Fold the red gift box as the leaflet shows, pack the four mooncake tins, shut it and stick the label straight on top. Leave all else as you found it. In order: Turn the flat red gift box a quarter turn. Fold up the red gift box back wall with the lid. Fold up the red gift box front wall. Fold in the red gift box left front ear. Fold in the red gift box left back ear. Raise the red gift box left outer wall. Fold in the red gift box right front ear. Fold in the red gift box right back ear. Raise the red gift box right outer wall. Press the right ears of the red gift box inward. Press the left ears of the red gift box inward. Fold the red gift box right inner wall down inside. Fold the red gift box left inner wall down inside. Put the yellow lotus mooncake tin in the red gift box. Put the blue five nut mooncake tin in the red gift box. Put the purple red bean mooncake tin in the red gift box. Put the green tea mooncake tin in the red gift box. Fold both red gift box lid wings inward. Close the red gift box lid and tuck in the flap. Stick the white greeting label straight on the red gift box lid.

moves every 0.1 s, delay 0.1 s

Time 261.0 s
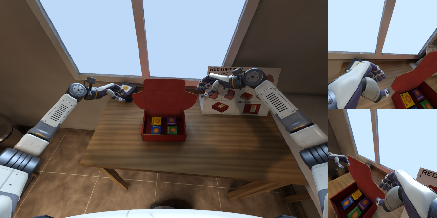C550 R548619374436576487468489594029t515525625i521568625m504569625r488570622l472571609e616599283 L448635382576564494493500400028t515475625i521431625m504432625r488431622l472429609e393607280 E500550

R518538512491516509500
R517536511491516509500e496511493
R511525507494511506500
hold
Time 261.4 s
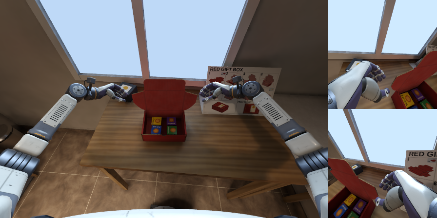C550 R555632379425566493489499599029t515525625i521568625m504569625r488570622l472571609e615604279 L448635381576564494493500400028t515475625i521431625m504432625r488431622l472429609e393607279 E500550

hold
hold
hold
hold
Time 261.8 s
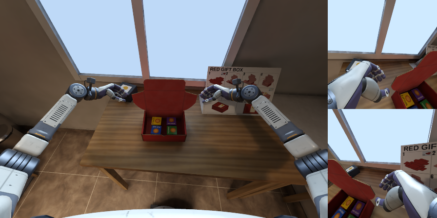C550 R556635380424564495494501600029t515525625i521568625m504569625r488570622l472571609e615605279 L448635381576564494493500400028t515475625i521431625m504432625r488431622l472429609e393607279 E500550

R484500500500502500500t500506500i500496500m500495500r500495500l500495500 L517500500500498500500t500494500i500504500m500504500r500506500l500505500
R468500499501505500500 L534500499500497500500
R459500498501506500500r500495500l500495500 L542500498501496500500t500494500i500504500m500504500r500506500l500505500
R464500498500505500500t500505500i500496500m500495500r500495500l500495500 L536500499501495500500t500495500i500505500m500505500r500506500l500505500
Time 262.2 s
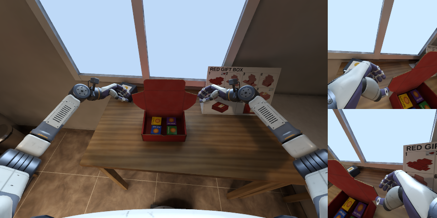C550 R550635380423564497496501600022t515529625i521566625m504566625r488566622l472568609e614606279 L454635381576564496495500400021t515471625i521434625m504434625r487435622l472432609e394608280 E500550

R475499499500504500500t500504500i500496500m500495500r500495500l500494500 L525500500500495500500t500495500r500506500l500505500
R484499500500504500500t500505500r500495500l500494500 L516500500500496500500t500495500i500505500m500505500r500506500l501505500
R493500500500505500500t500505500i500496500m500495500r500495500l500494500 L507499500500495500500t500495500i500505500m500505500r500506500l501505500
R497501498500507500500t500505500i500496500m500495500r500495500l500494500 L503500498500493500500t499495500i500505500m500505500r500506500l500505500
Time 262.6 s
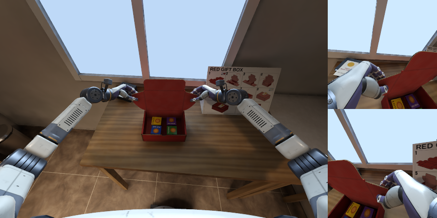C550 R540635380423564502503500600012t515534625i521561625m504560625r488560622l472561609e612607280 L464635381576564500501500400011t516465625i521439625m504439625r487442622l472438609e396610280 E500550

R500501494500513500500t500505500i500496500m500495500r500495500l500494500 L501500494500488500500t499495500i500505500m500505500r500506500l500505500
R499501490500518500500t500505500i500496500m500495500r500495500l500495500 L501501490500483500500i500505500m500505500r500501499l500505500
R497500487500521500500t500505500i500496500m500495500r500499500 L503501487500479500500t500499499i500505500m500505500l500505500
R496500487500522500500t500500499i500496500m500500499 L504500487500478500500t500495499i500502500m499500500r500503499l500505500
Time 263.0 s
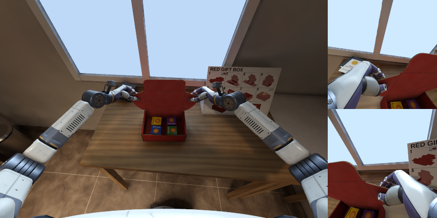C550 R539635378425564513518500598002t515539625i521557625m504555626r488556622l472554610e612610276 L465635380575565511515500401002t515462625i521445626m504445625r487446623l472444609e395612276 E500550

R494500488500522500500i500495500m500501499 L506500489500478499500t501488496i499503498m500501498r501503499
R493501490500522500500t501507498i500499500m500497499r500497499l501497500 L506500490500478499500t503480493i499506496m500503497r501504498
R491500490500522500500t502515496i499496498m500494499r500496498l501498499 L508501490500477499500t504477491i499508496m501506497r501507497e535531483
R490501490500522501500t503522493i499493496m501492498r500495498l503497499 L509500490499477500500
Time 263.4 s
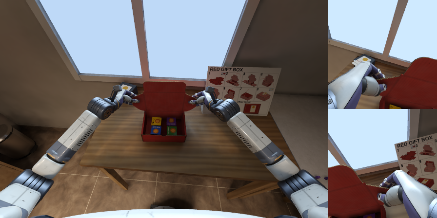C550 R538635375432565534545500589001t515538624i521553626m504556625r487557623l471554610e604621267 L466635376569564533542501409000t513460625i521447625m504445625r487443623l472449609e402622267 E500550

R488501490500522501500t503522491i499490495m501492496r501495498l503497499e458526490 L510500490499477500500t505480492r501507497
R488501491500522501500i499489495m501491496l503499500e456522492 L511501491500478499500i500510496
R487500492500522501500t502519492i499488495e454519495 L512501492500478499500
R486500493500521501500e455516497 L512500493500479499500m500506497
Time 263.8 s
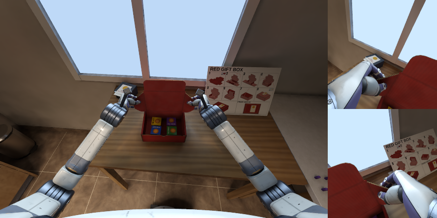C550 R536635372445565553569499573000t515542624i521555625m504555626r488555622l471550609e590631263 L468635373557564552567501426000t514459624i521446625m504445625r487445622l472449609e417632263 E500550

R489500495500514501500i499487495 L510500496499486500500
Li498511495r501503499
hold
hold
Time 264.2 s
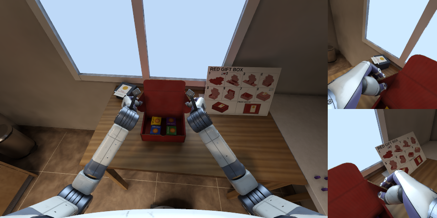C550 R533635370456564563582499557000t515542624i520555625m504554626r488554621l473551609e578635262 L470634372545564562580500441000t515459624i521446625m504446625r488447621l472449609e429636261 E500550

L502500499
R496500500t501510496i500493497m500496498r500499500l500499500 L503500499t502490497i500506498m500503499r500501500
R495500499t500501500i501500500m500499500r500501500l499500500 L505500499t501500500i501500500m500501500r499500500
R493500498t500498500i500502500m500502500r500502500l500502500 L507500498t500502500i500498500m500498500r500498500l500498500
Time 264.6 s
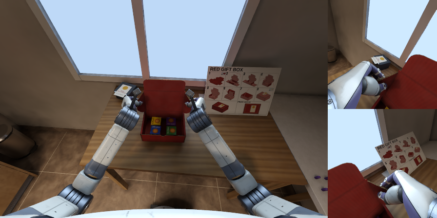C550 R533635370456564563582499557000t515541624i520555625m504554626r488553621l473551609e578635262 L471634372545564562581500441000t514459624i520445625m504446625r488446621l472449609e429636261 E500550

R491500496t500496500i499504500m500504500r500504500l500505500 L508500496t500504500i500496500m500496500r500496500l500495500
R490500495499499500500t500488499i499509499m500511500r500510500l500512500 L509500495t500512500i500490500m500489500r500489500l499487500
R490501494t500477500i500518499m501522498r500516500l500525500 L509500494t500523500i500482499m500475500r500478500l500477500e500500500
R490501495t500474500i500524498m501530498r500521500l500523501 L509501494t501525500i500474498m501476499l499477501e498499501
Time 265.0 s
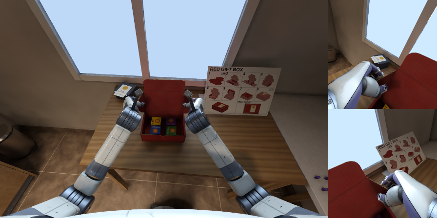C550 R531634369456564563582500557014t515535624i520565626m504563627r488561621l472558609e576636261 L473634370545564562580500441014t514466625i520436626m504437625r488439621l472441609e430636261 E500550

R490501495i501525497m501522497r500517500l500517500 L509501495i500475497m501480498r500487500e499500501
R491501495i501512499m500507499r500511500l501511499 L509501495i500486499m500493500r500491500l501488499e503501499
R491501495i501499501m500496501r500510499l500506499 L509500495i501501501m499500501r500492500e505502499
R492500496499499500500i500493502r500508499l501505499 L508500495500501500500t500501500i500508502m499503501r500493499e502501499
